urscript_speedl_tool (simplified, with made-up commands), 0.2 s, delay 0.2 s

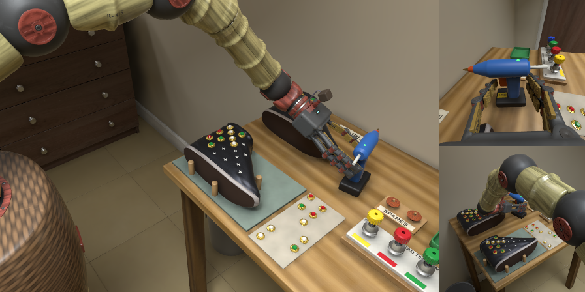R 341 607 700, 71 46 -53, -59 0 -81, 72. Camera 694, 0 63 78, 100 0 0

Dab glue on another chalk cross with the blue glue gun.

speedl(in_tool([0.001, 0.002, 0.000, 0.00, 0.00, 0.00]), a=5)
rq_move(172)
